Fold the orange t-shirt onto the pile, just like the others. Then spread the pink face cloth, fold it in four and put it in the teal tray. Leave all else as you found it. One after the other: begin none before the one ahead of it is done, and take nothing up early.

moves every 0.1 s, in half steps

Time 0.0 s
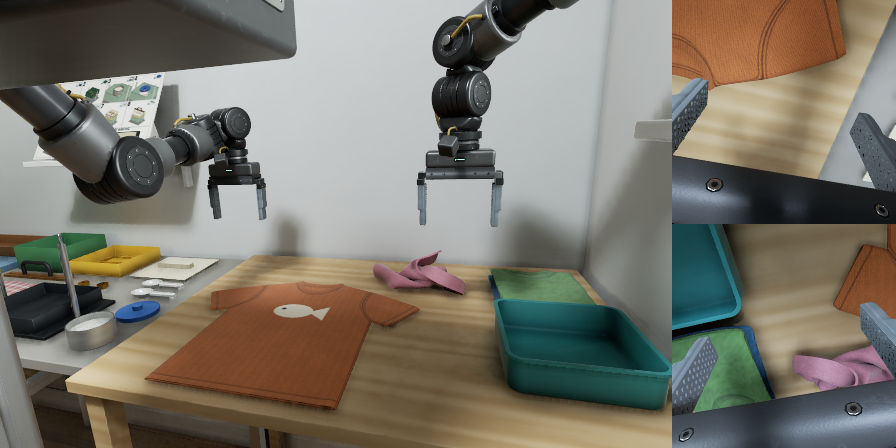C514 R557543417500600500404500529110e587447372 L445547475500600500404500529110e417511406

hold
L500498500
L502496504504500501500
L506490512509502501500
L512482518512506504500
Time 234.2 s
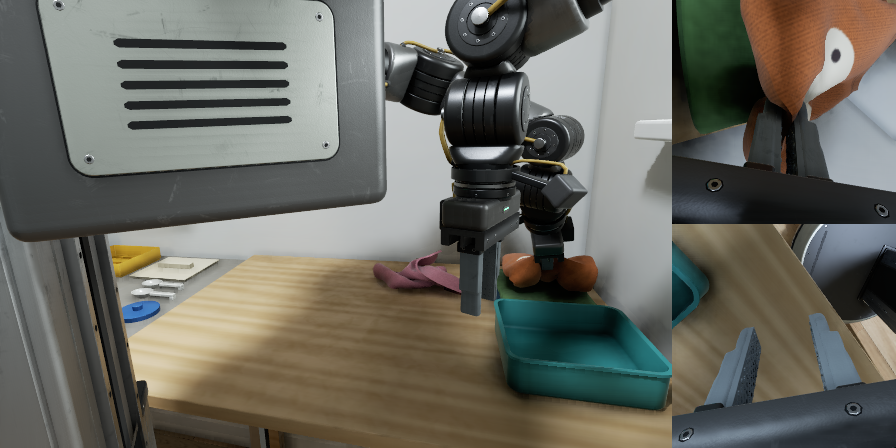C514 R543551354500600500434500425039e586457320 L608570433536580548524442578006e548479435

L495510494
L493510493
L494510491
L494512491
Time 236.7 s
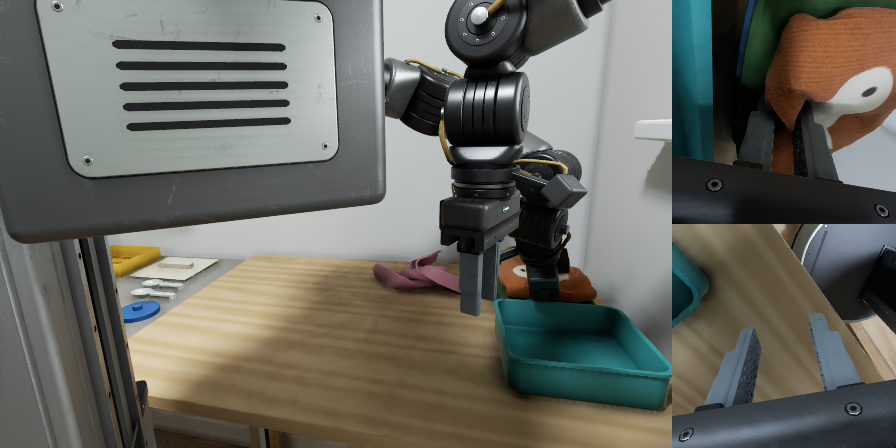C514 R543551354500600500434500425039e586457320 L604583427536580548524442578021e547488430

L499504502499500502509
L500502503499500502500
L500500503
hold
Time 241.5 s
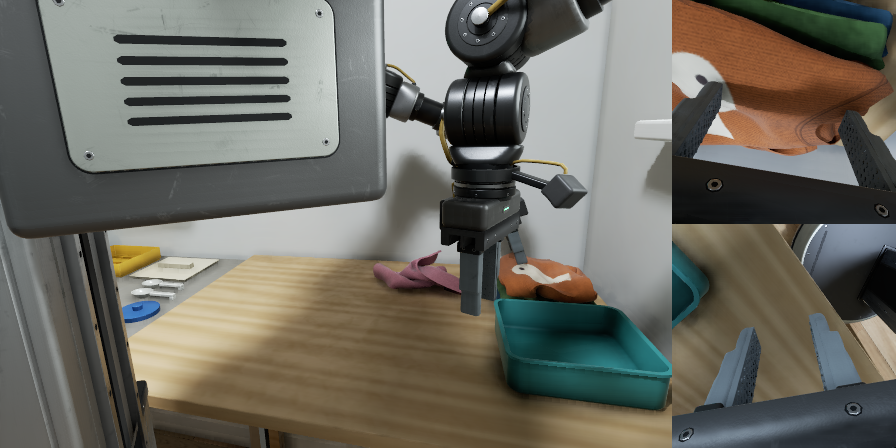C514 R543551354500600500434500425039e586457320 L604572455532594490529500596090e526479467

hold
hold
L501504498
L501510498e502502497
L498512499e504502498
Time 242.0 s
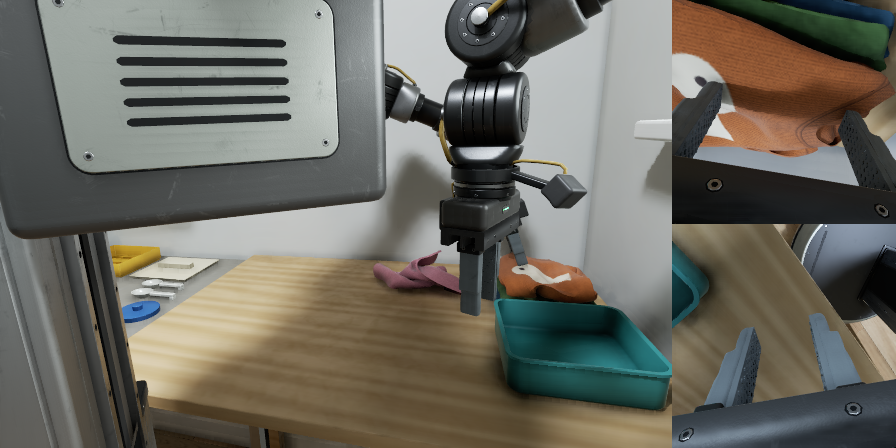C514 R543551354500600500434500425039e586457320 L604573455532594490529500596090e527479466

L500510497e502500497
L501510498e501506496
L500510500e500510497
L500510500e500508497
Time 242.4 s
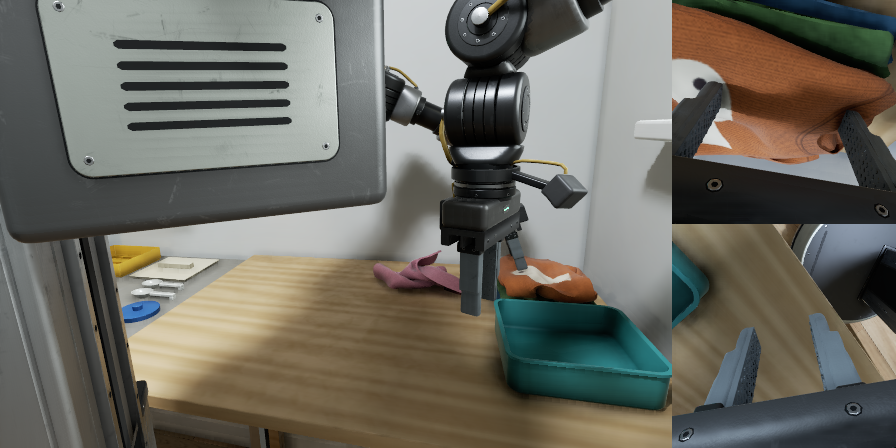C514 R543551354500600500434500425039e586457320 L604576454532594490529500596090e527481466

L500510500e500506497
L500512500e498506496
L498512499
L500512500
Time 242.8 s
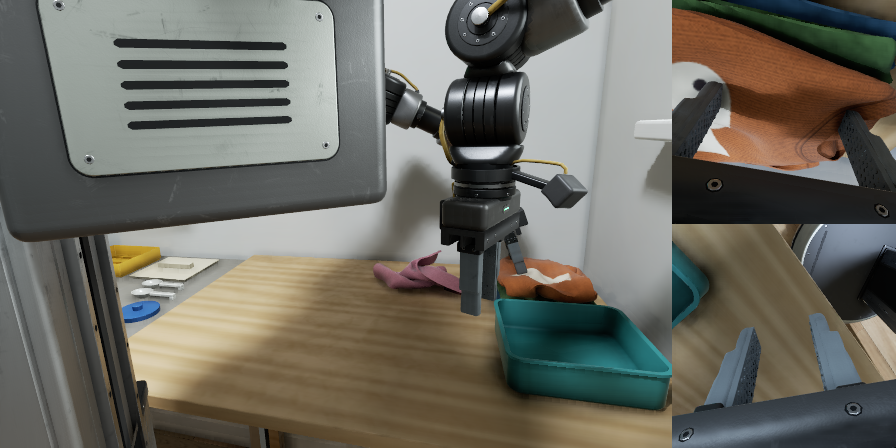C514 R543551354500600500434500425039e586457320 L604578454532594490529500596090e527482465

L500512500
L500510500
L500512500
L501512498
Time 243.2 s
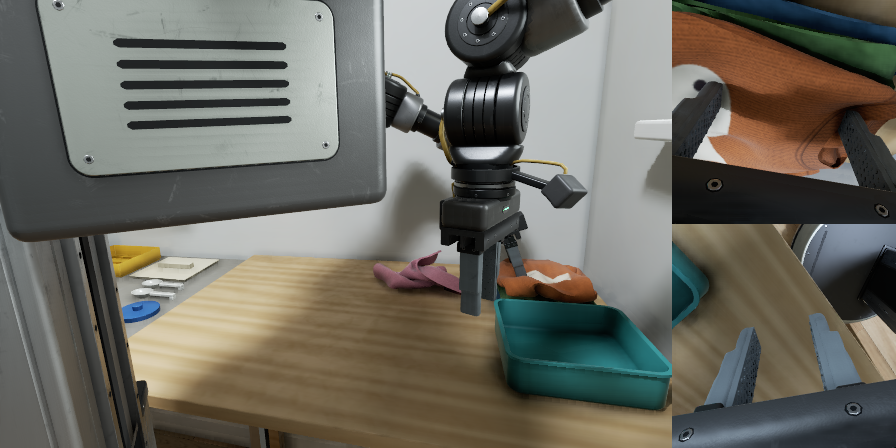C514 R543551354500600500434500425039e586457320 L604580454533594490529500596090e528484464

L501512498
L500514500
L500516500
L500500500
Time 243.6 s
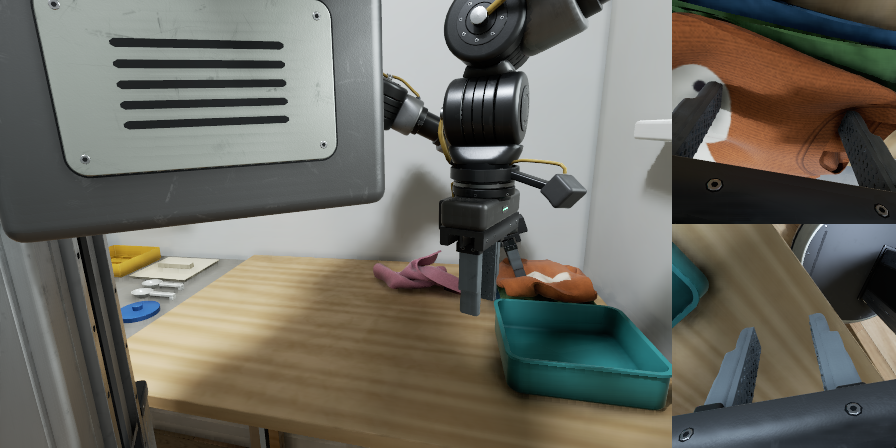C514 R543551354500600500434500425039e586457320 L604582454533594490529500596090e528485463

hold
hold
hold
hold
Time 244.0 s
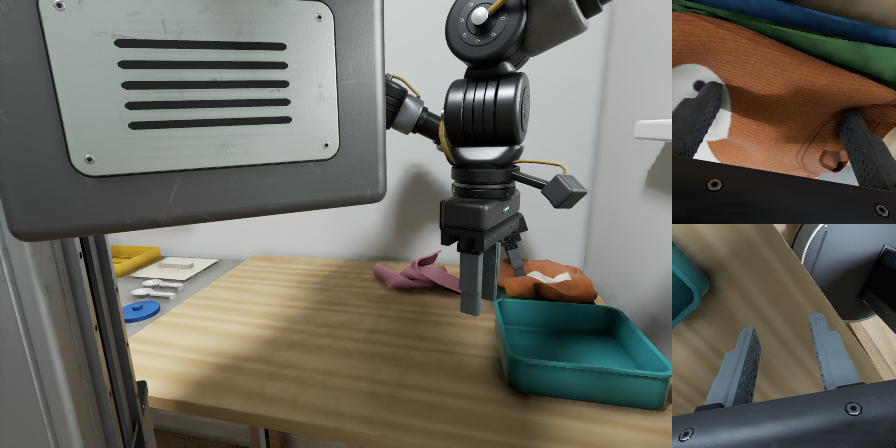C514 R543551354500600500434500425039e586457320 L604581454532594490529500596090e528484464

hold
L500488500500500497500
L501472498
L502464497500500497500
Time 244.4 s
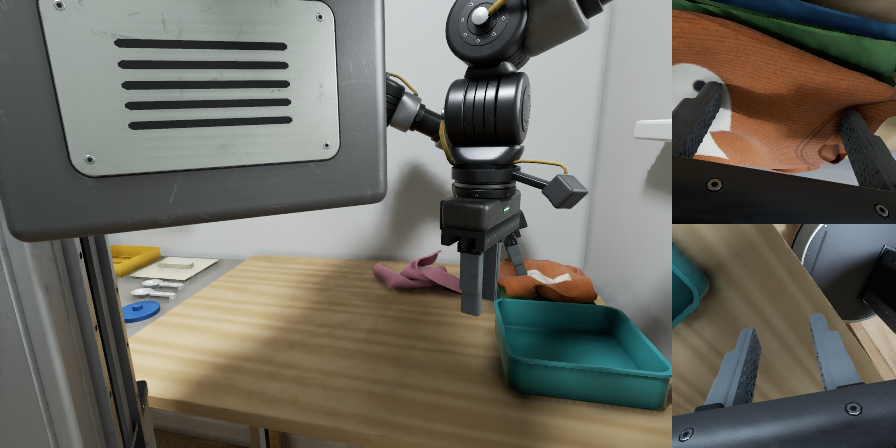C514 R543551354500600500434500425039e586457320 L604578454534594490529500596090e527483466

L502460494501500496500
L504462491
L506470487500502497500
L518476478
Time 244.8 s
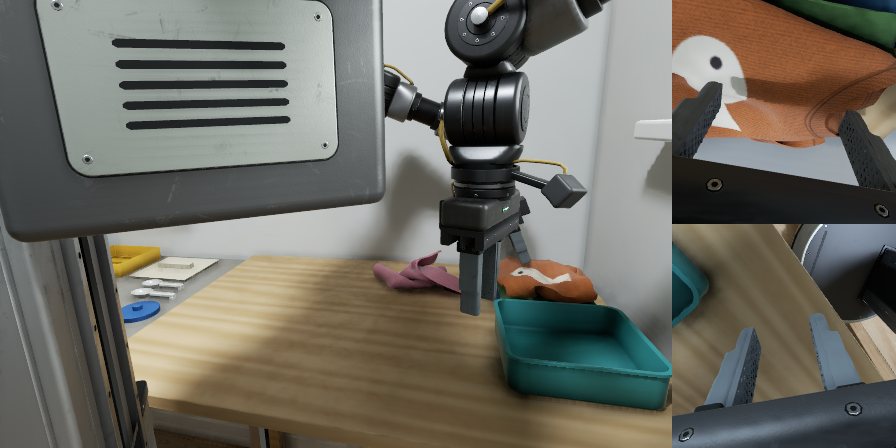C514 R543551354500600500434500425039e586457320 L605570452536593490529499596090e525479468

L529478466
L536482457
L538488456
L535494461
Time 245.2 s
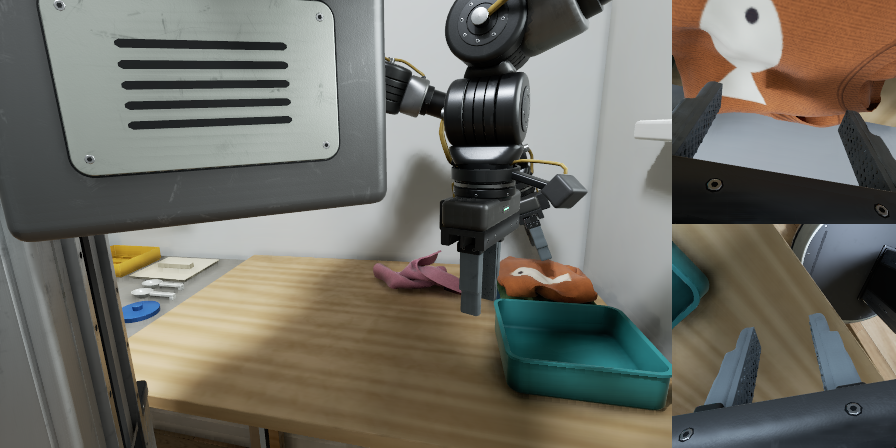C514 R543551354500600500434500425039e586457320 L613567444536593489530499596090e531478462

L530500465e531498463
L526506470
L526506470
L522510472
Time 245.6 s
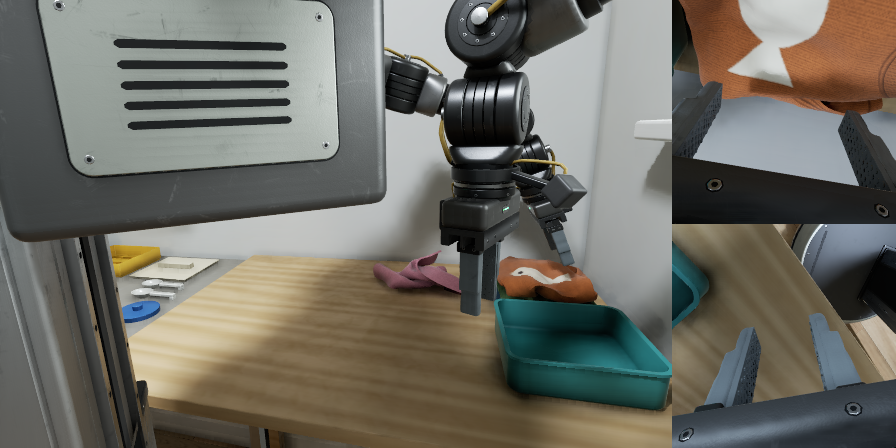C514 R543551354500600500434500425039e586457320 L619568437536593489530500596090e538478454

L519510477
L511506488
L502502497
hold
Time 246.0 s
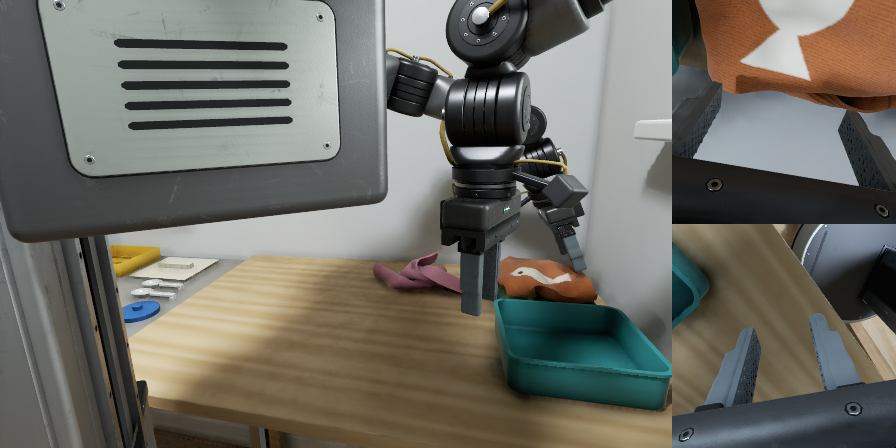C514 R543551354500600500434500425039e586457320 L622569434536593489530499596090e540480449

hold
hold
L500504500
L500508500
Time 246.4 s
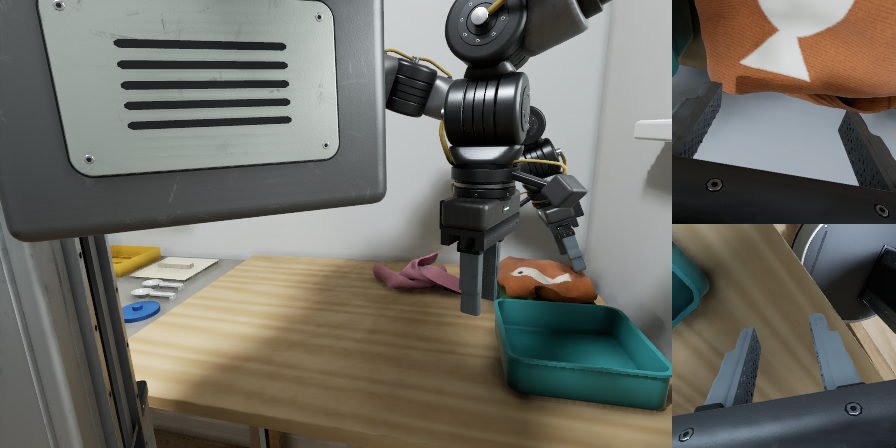C514 R543551354500600500434500425039e586457320 L622569434536593489530499596090e540480450

L500510500
L499512502
L499512502
L500510500
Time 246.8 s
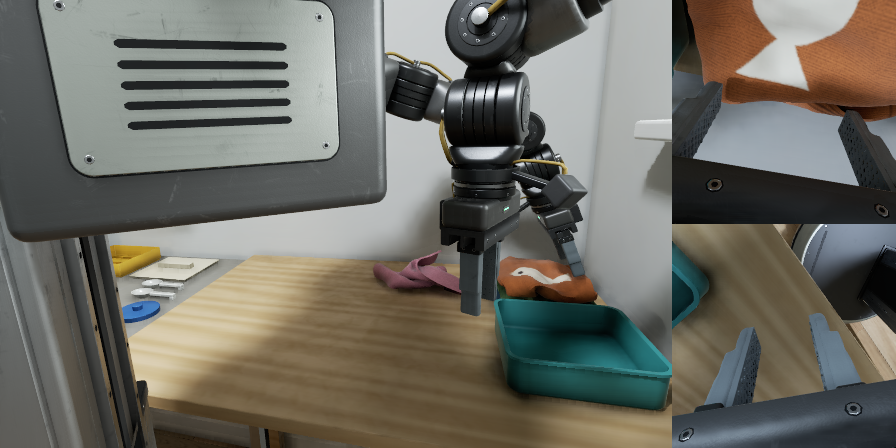C514 R543551354500600500434500425039e586457320 L621572434536593489530499596090e540482449

L500510500
L499510502499498502500
L499512502
L500512500
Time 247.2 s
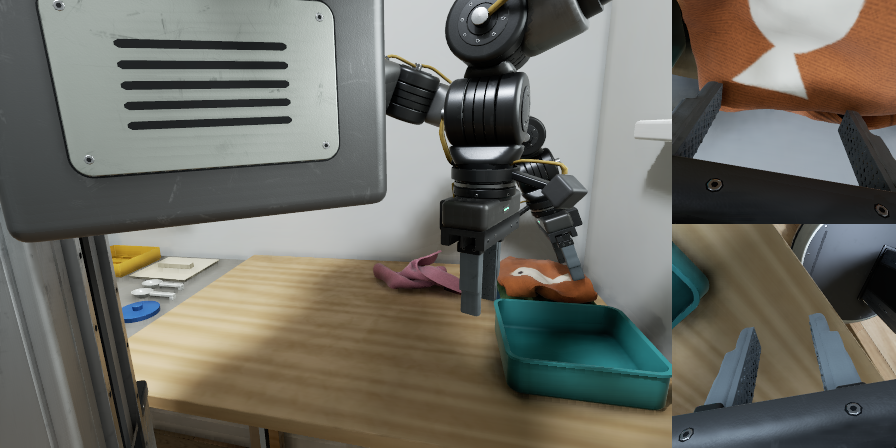C514 R543551354500600500434500425039e586457320 L621574434536593489529500596090e541483447

L500510500
L500508500
L500510500
L500512500
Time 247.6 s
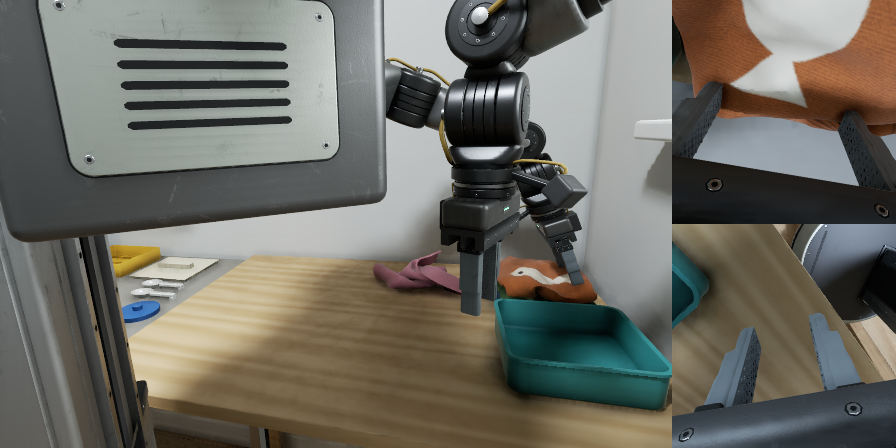C514 R543551354500600500434500425039e586457320 L621577434536593489529500596090e541485446

L499512502
L499512502
L499510502
L499510502
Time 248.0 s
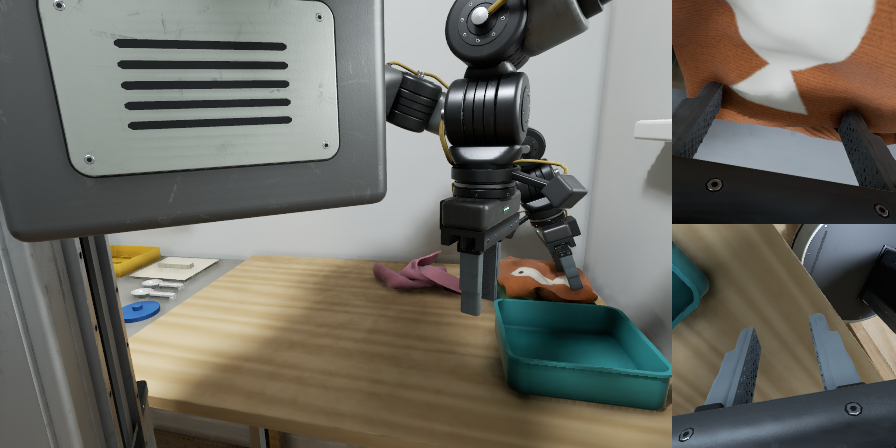C514 R543551354500600500434500425039e586457320 L621579434536593489529500596090e541487445

L500510500
L500510500
L500512500
L500512500
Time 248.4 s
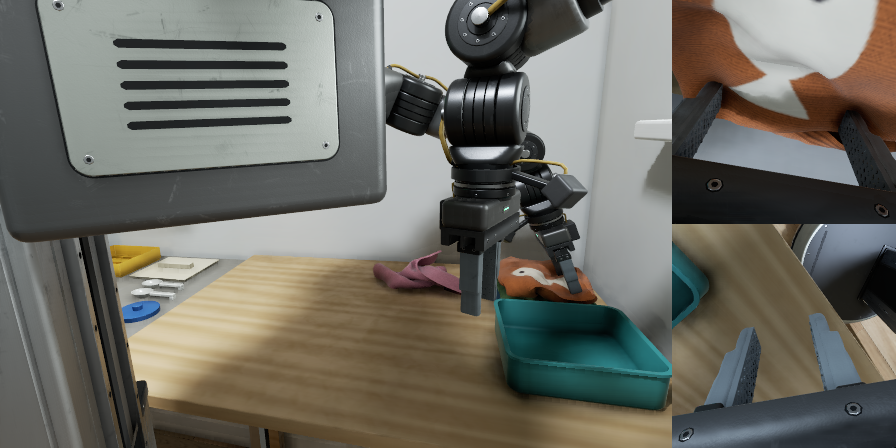C514 R543551354500600500434500425039e586457320 L621582435536593489529500596090e541489444

L499512502
L499514502
L499514502
L500500500500500500500
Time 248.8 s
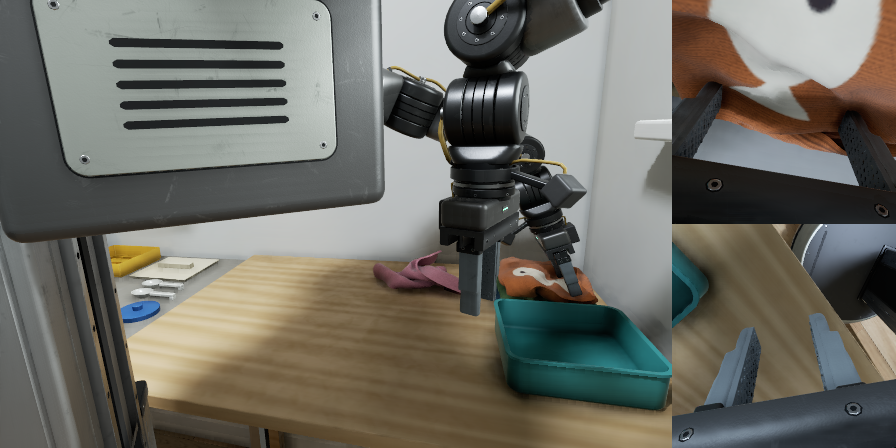C514 R543551353500600500434500425039e586457320 L622583435536593489529500596090e541490443

hold
L500504503
hold
hold
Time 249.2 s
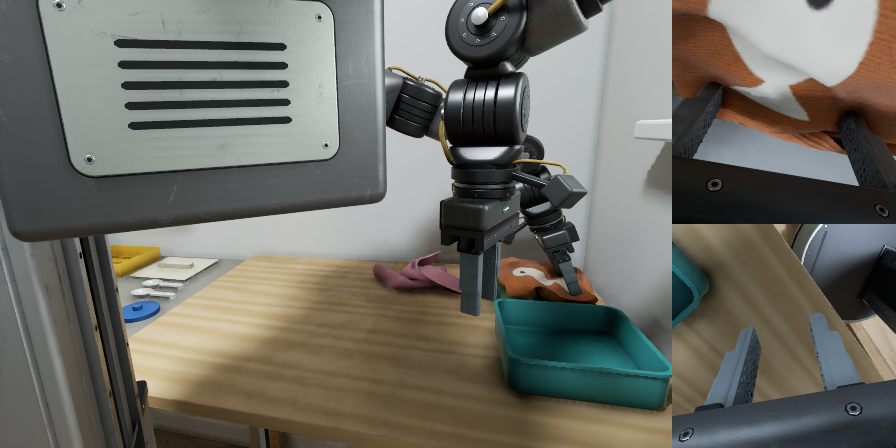C514 R543551354500600500434500425039e586457320 L622582435536593488529501596090e541489444

hold
L499490502
L499478502
L499470502
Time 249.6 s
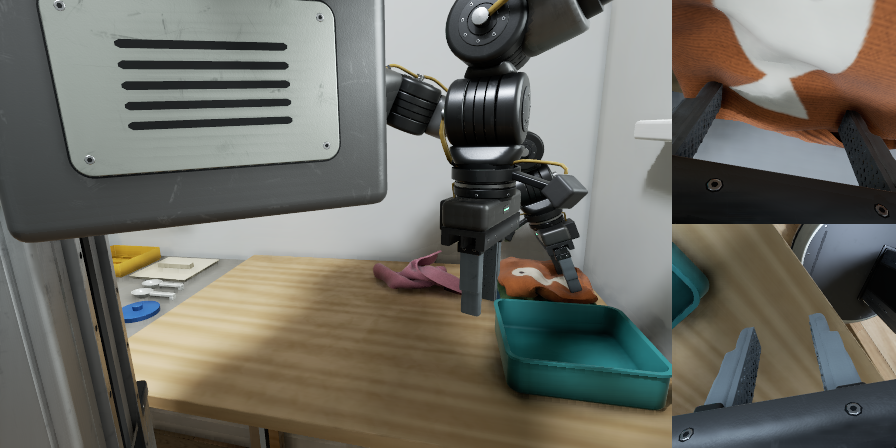C514 R543551354500600500434500425039e586457320 L621580435536593489529500596090e540488446

L497466500502500501500
L496464502
L494468501
L484472506
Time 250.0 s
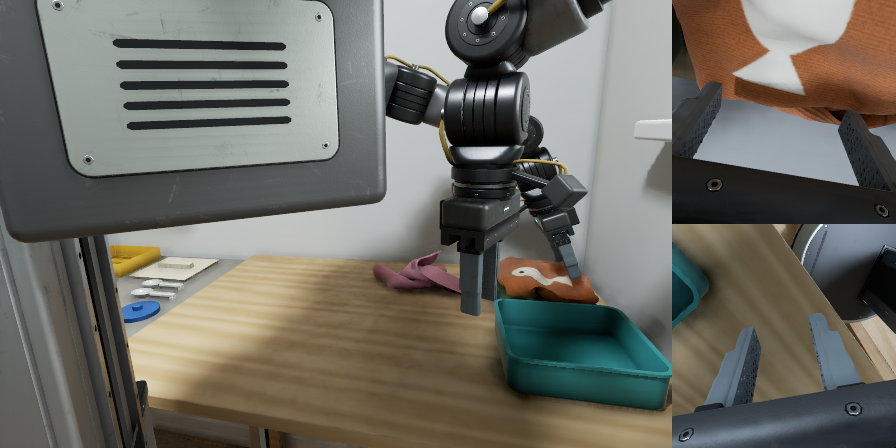C514 R543551354500600500434500425039e586457320 L620573435536593490529500596090e539483450

L473472508
L463478511
L459484513
L462492512504500505500
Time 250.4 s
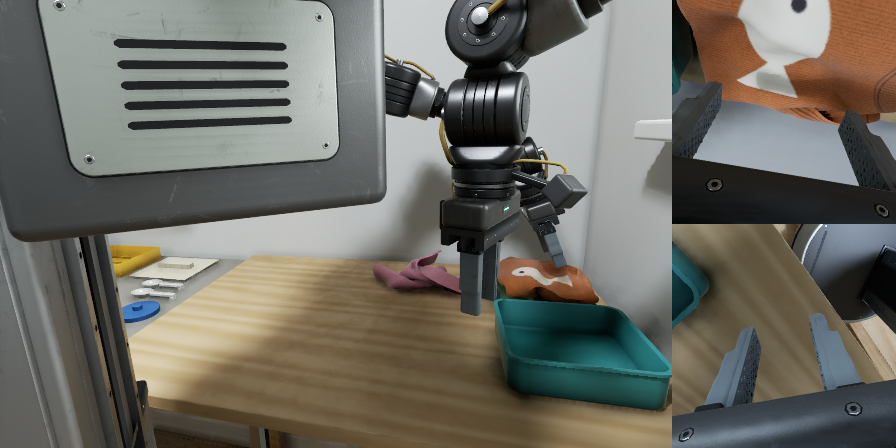C514 R543551354500600500434500425039e586457320 L613568437536593490529499596090e533479459

L466498510506500509500
L468504507507500510500e499486504
L468506507507500510500
L472504505507500510500
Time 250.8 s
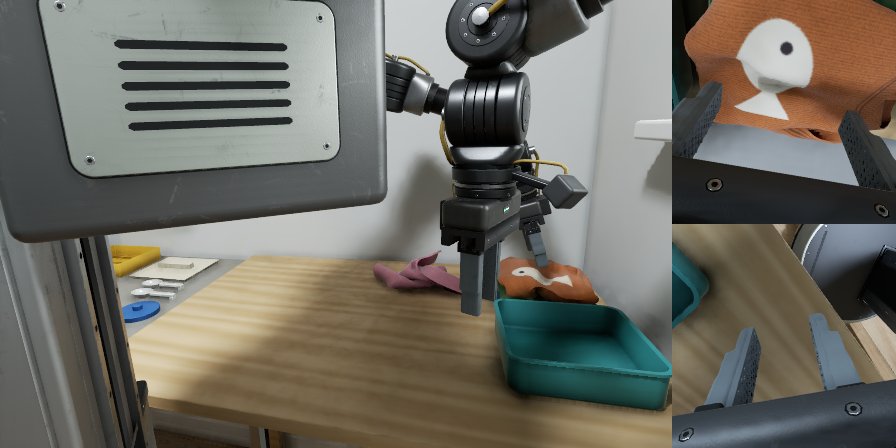C514 R543551354500600500434500425039e586457320 L606568439529595495529496596090e532477461

L477504505507500507500
L486502502
hold
L500500500
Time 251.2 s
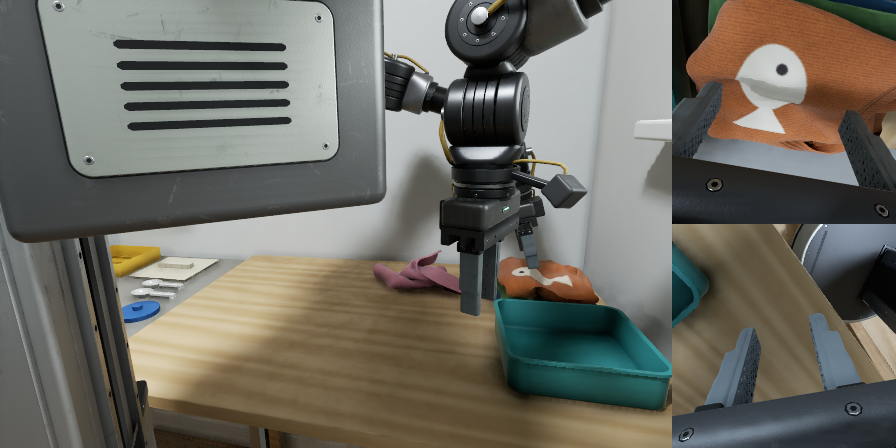C514 R543551354500600500434500425039e586457320 L603569440526596498529494596090e532476462

hold
L500500500499500502505
L502504501
L502508504
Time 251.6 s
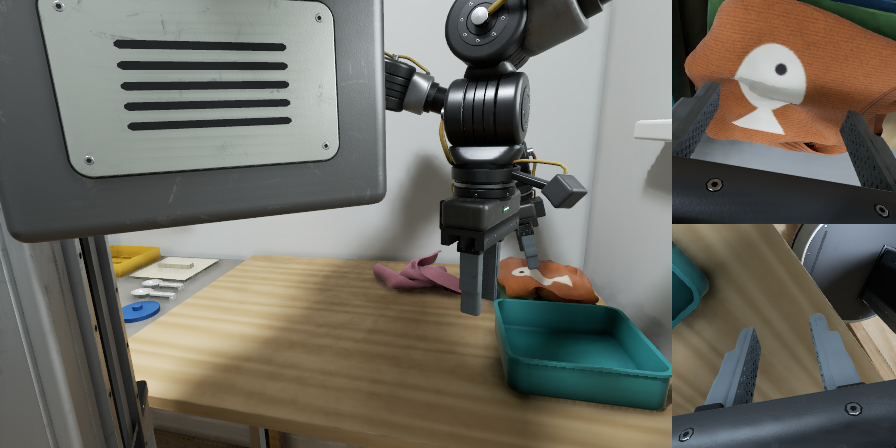C514 R543551354500600500434500425039e586457320 L603569440526597497529495596095e532476461

L502508504497500500500
L504508505497500500506
L504508505497500500500
L502510504497500500500
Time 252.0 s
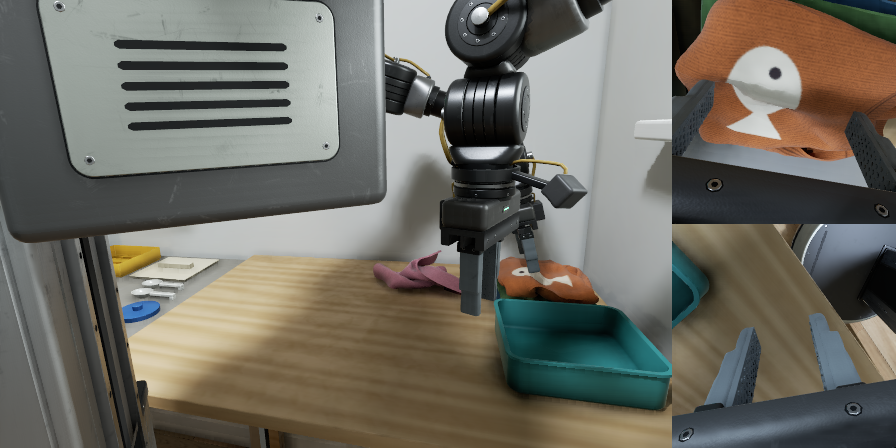C514 R543551354500600500434500425039e586457320 L604571442525597495529497596101e533478460

L502508504497500500500
L503510502497500500504
L502510501497500500500
L500512500497500500500
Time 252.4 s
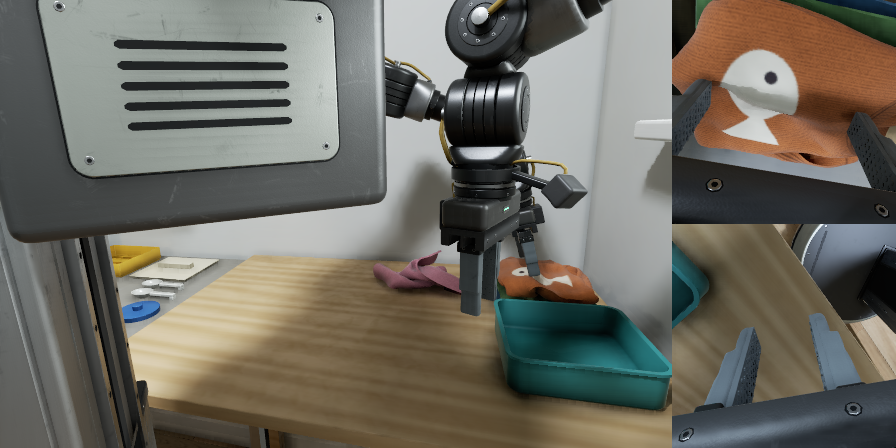C514 R543551354500600500434500425039e586457320 L604574442525597493529500596105e533480460

L500510500
L500510500
L500510500
L501512498
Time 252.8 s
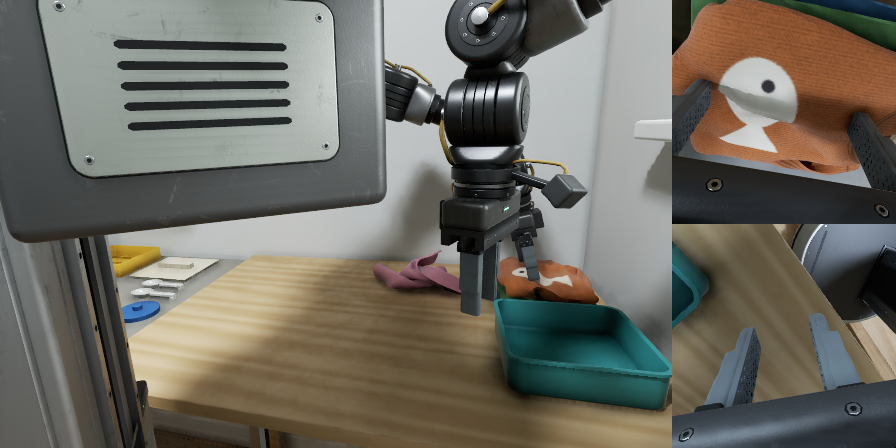C514 R543551354500600500434500425039e586457320 L604576442525597493529500596105e533481459

L500512500
L500512500
L500510500
L498510499
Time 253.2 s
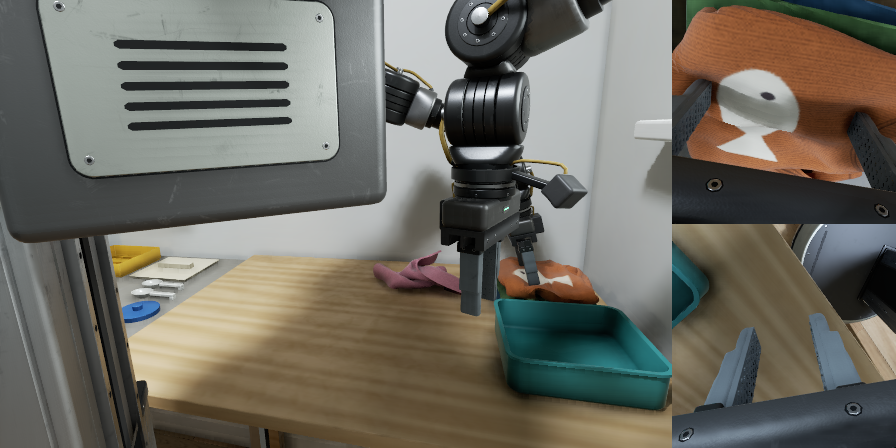C514 R543551354500600500434500425039e586457320 L604579442525597492529500596105e533483458

L499510502
L500512500
L500512500
L500512500
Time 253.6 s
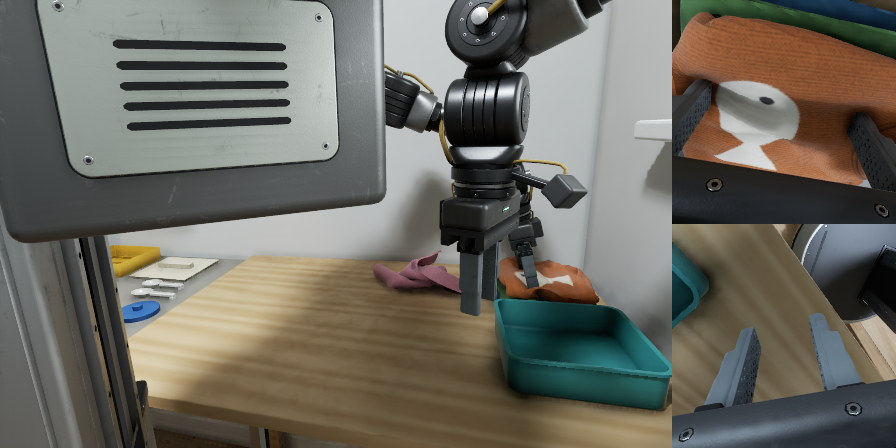C514 R543551354500600500434500425039e586457320 L604581442525597493529500596105e533485458

L500514500
L500514500
L500500500
hold
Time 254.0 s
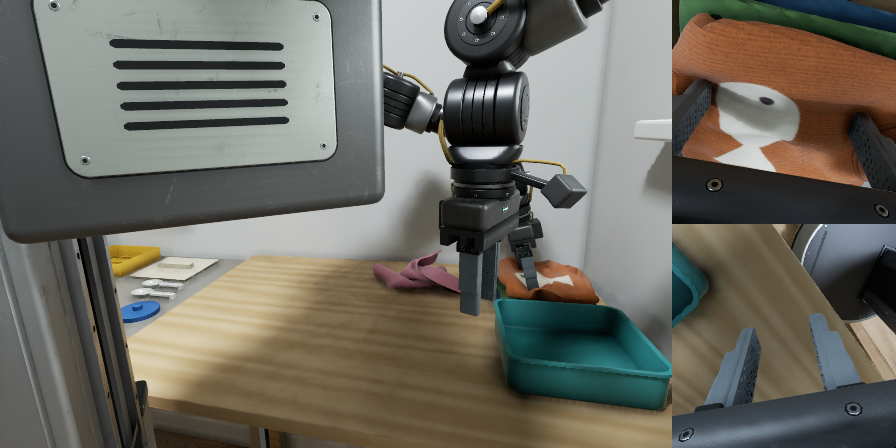C514 R543551354500600500434500425039e586457320 L604581442525597493529500596105e533485457

hold
hold
hold
hold
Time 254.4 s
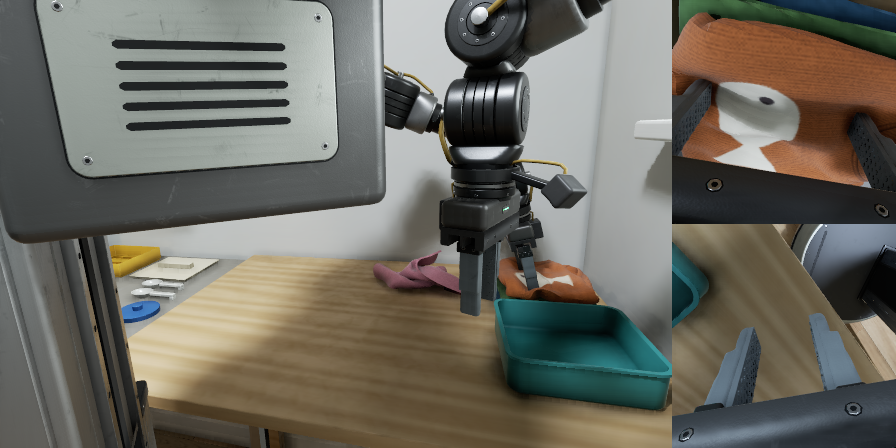C514 R543551354500600500434500425039e586457320 L604581442525597493529500596105e533485457

L497502500
L494502501499500502500
L490502503
L488502504
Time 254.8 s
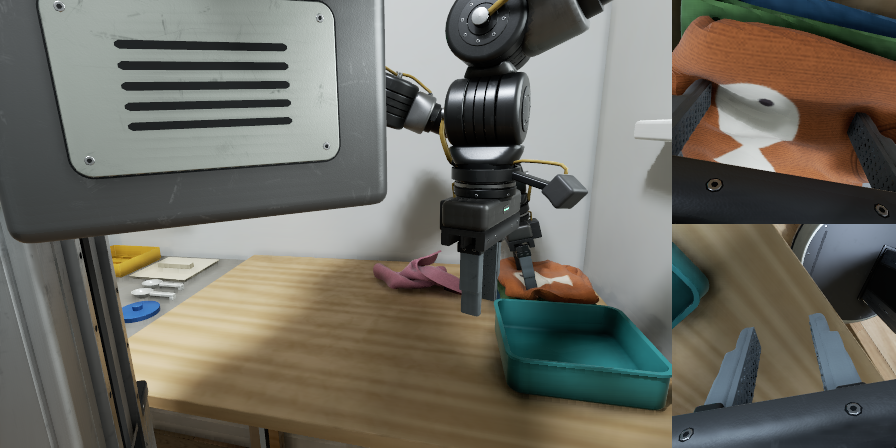C514 R543551354500600500434500425039e586457320 L603581442524597492529500596105e533485458

L488500504
L488500504
L488500504
L489502505
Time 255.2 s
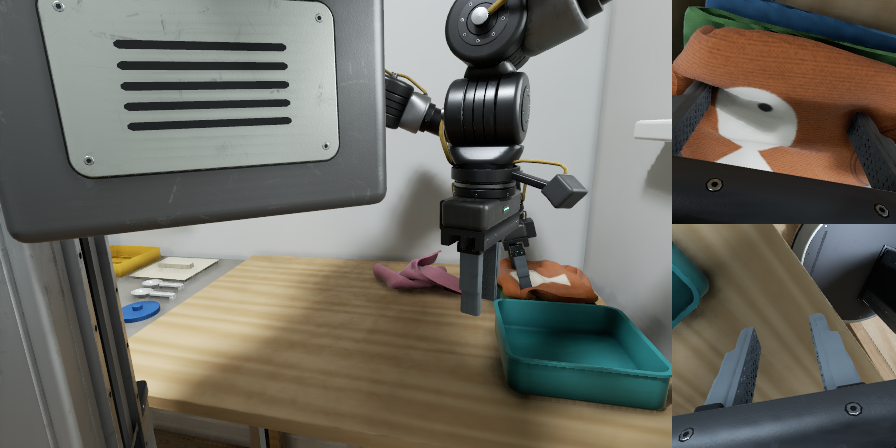C514 R543551354500600500434500425039e586457320 L601581443524597492529500596105e531485461

L490500503
L492500501
hold
hold
hold
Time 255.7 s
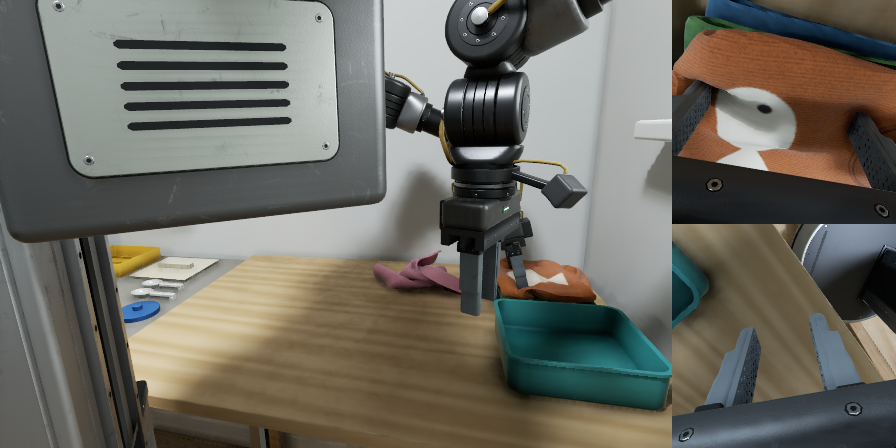C514 R543551354500600500434500425039e586457320 L599581444524597492529501596105e530485462

L500492500
L499482502
L499478502501500498500
L499476502
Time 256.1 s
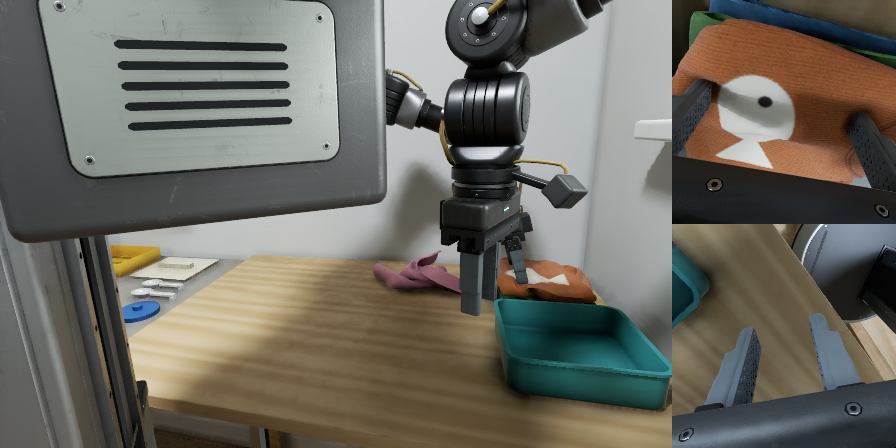C514 R543551354500600500434500425039e586457320 L599577444525597493529500596105e529483463

L496474502
L492476501
L486486502
L481494506
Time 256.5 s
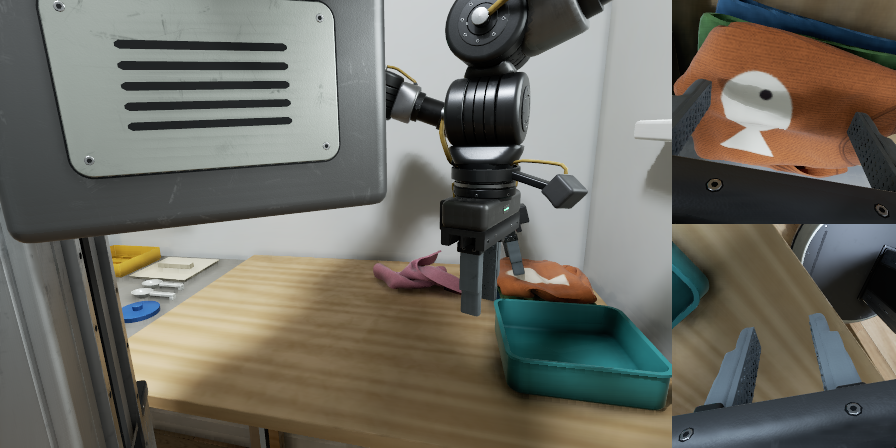C514 R543551354500600500434500425039e586457320 L597573444525597493529500596105e527480466

L481502506
L485508504
L492508501
hold
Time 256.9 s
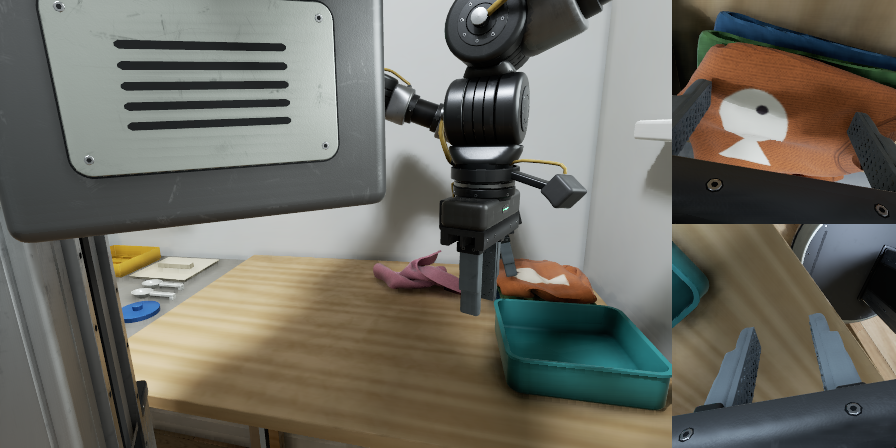C514 R543551354500600500434500425039e586457320 L594574445525597493529500596105e524481468

hold
hold
L500500500
L500506500
L500510500
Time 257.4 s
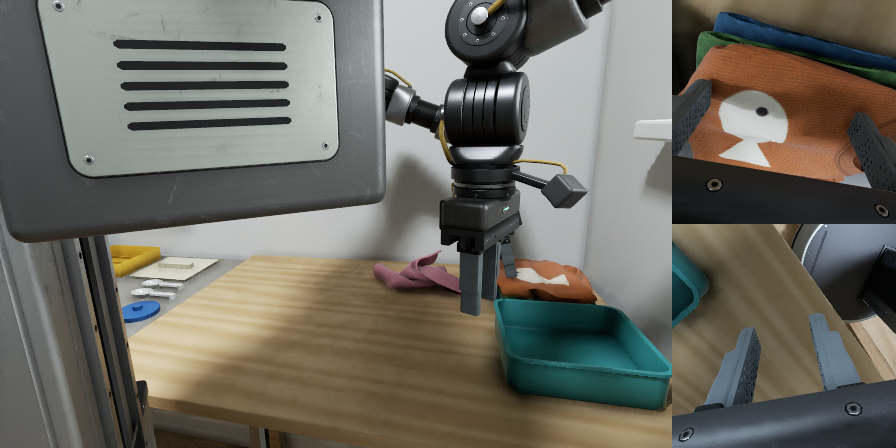C514 R543551354500600500434500425039e586457320 L594575445525597493529500596105e525481468

L500512500
L500510500
L500510500
L500510500
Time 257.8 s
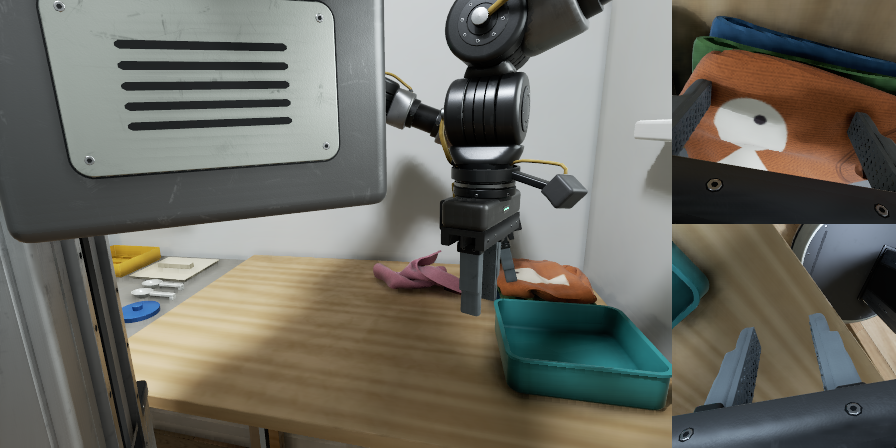C514 R543551354500600500434500425039e586457320 L594578445525597493529500596105e525483468

L500512500
L500512500
L498512499
L500510500
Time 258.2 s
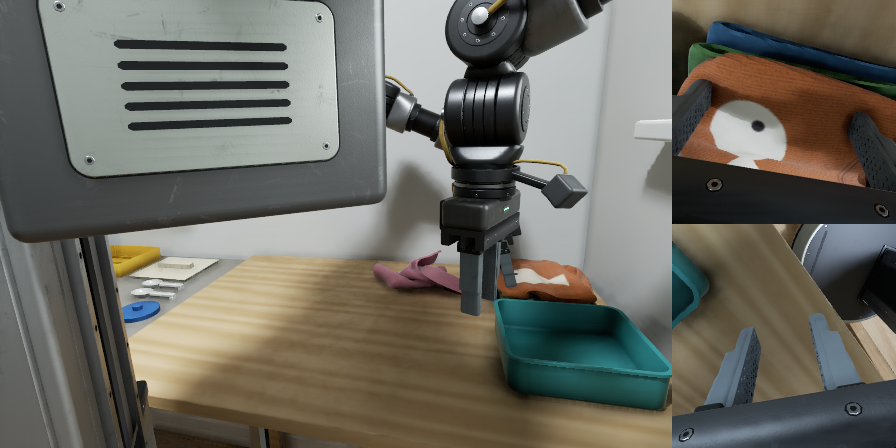C514 R543551354500600500434500425039e586457320 L594580445525597492529500596105e525484467

L500510500
L500510500
L500512500
L500514500
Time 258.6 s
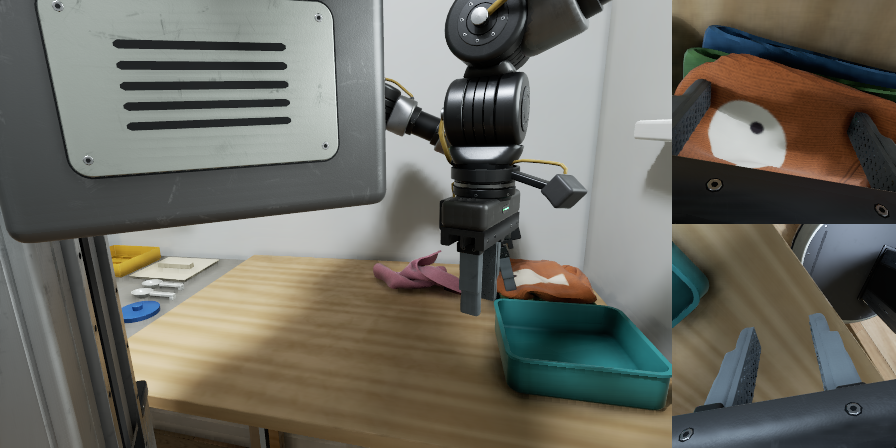C514 R543551354500600500434500425039e586457320 L594583445525597492529500596105e525486466

L500512500
L500510500
L500500500
hold
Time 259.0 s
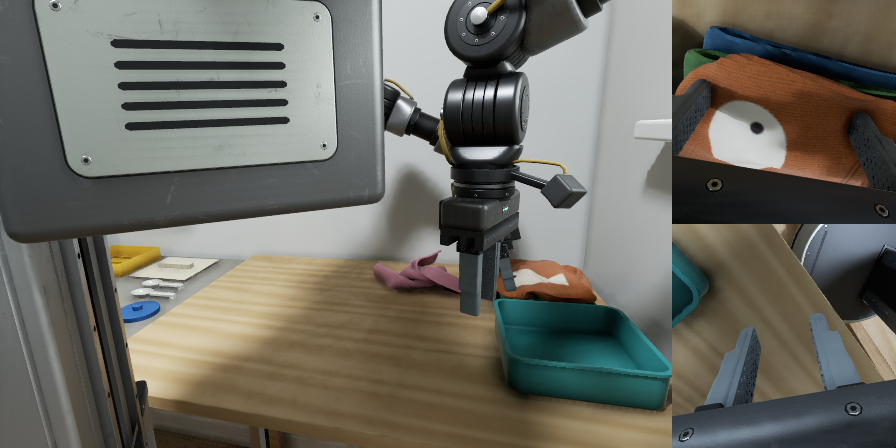C514 R543551354500600500434500425039e586457320 L594582445525597492529500596105e525486466

hold
hold
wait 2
L500492500
L500480500
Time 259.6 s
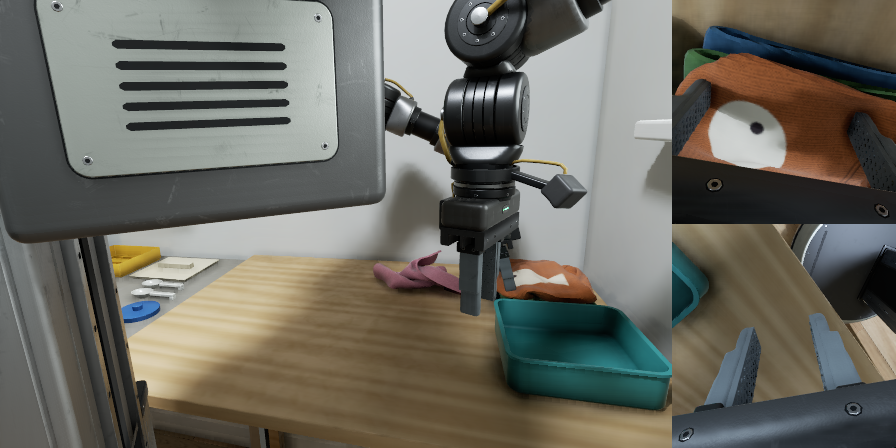C514 R543551354500600500434500425039e586457320 L594582445525597492529500596105e525486466

L501472498
L501468498500500500497
L501466498
L503466500
